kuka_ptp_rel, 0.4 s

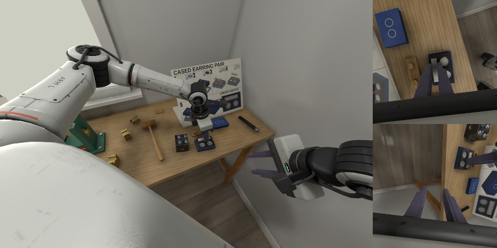R joints 74 43 -78 130 -116 78 -47, 414 -64 131, 34 31 -89, 66 60 46, 40. L joints 93 38 -110 99 -94 59 14, 501 139 41, 15 -16 -98, -74 -67 0, 13. Torso joints 406. Base. Head 30 47. Camera 139 39 525, 59 34 -73, 50 -87 0

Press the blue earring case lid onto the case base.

L: PTP_REL {A1 0.24, A2 0.08, A3 0.14, A4 0.14, A5 0.20, A6 0.26, A7 -0.02}
L: GRIP(28.2)
